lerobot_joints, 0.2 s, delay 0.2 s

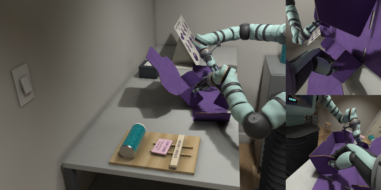R joints 71 63 -61 91 160 -100 -14, 428 -182 88, -47 -2 -88, -4 100 0, 0, tips 13 36 104, 19 44 105, 6 47 107. L joints 54 40 -46 117 50 -67 -10, 533 30 87, 78 3 -62, -4 100 -1, 0, tips 10 -36 103, 18 -45 105, 5 -45 106. Torso joints 222. Base. Camera 435 1306 666, 24 -88 -42, -97 -23 -5
{"right_j1.pos": 71.3, "right_j2.pos": 63.2, "right_j3.pos": -61.0, "right_j4.pos": 91.0, "right_j5.pos": 160.0, "right_j6.pos": -99.6, "right_j7.pos": -14.2, "right_grip.pos": 0, "right_thumb_x.pos": 13.5, "right_thumb_y.pos": 36.4, "right_thumb_z.pos": 103.7, "right_index_x.pos": 18.5, "right_index_y.pos": 44.5, "right_index_z.pos": 105.1, "right_middle_x.pos": 6.1, "right_middle_y.pos": 47.0, "right_middle_z.pos": 106.8, "left_j1.pos": 53.9, "left_j2.pos": 40.4, "left_j3.pos": -45.7, "left_j4.pos": 117.5, "left_j5.pos": 49.8, "left_j6.pos": -66.5, "left_j7.pos": -9.5, "left_grip.pos": 0, "left_thumb_x.pos": 10.5, "left_thumb_y.pos": -36.1, "left_thumb_z.pos": 103.3, "left_index_x.pos": 17.6, "left_index_y.pos": -45.3, "left_index_z.pos": 105.1, "left_middle_x.pos": 4.9, "left_middle_y.pos": -44.9, "left_middle_z.pos": 106.0, "t1.pos": 222.3, "forward.pos": 0.0, "left.pos": 0.0, "turn_left.pos": 0.0}

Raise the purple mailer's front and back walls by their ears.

{"right_j1.pos": 70.4, "right_j2.pos": 62.2, "right_j3.pos": -59.6, "right_j4.pos": 89.0, "right_j5.pos": 155.7, "right_j6.pos": -98.2, "right_j7.pos": -18.1, "right_grip.pos": 0, "right_thumb_x.pos": 16.7, "right_thumb_y.pos": 66.4, "right_thumb_z.pos": 86.7, "right_index_x.pos": 15.5, "right_index_y.pos": 23.4, "right_index_z.pos": 93.1, "right_middle_x.pos": 4.1, "right_middle_y.pos": 29.9, "right_middle_z.pos": 96.7, "left_j1.pos": 52.3, "left_j2.pos": 40.7, "left_j3.pos": -45.5, "left_j4.pos": 119.1, "left_j5.pos": 52.5, "left_j6.pos": -68.5, "left_j7.pos": -8.9, "left_grip.pos": 0, "left_thumb_x.pos": 16.9, "left_thumb_y.pos": -66.1, "left_thumb_z.pos": 85.2, "left_index_x.pos": 15.6, "left_index_y.pos": -25.0, "left_index_z.pos": 93.5, "left_middle_x.pos": 4.1, "left_middle_y.pos": -32.5, "left_middle_z.pos": 98.6, "t1.pos": 223.1, "forward.pos": -0.1, "left.pos": 0.1, "turn_left.pos": 0.0}
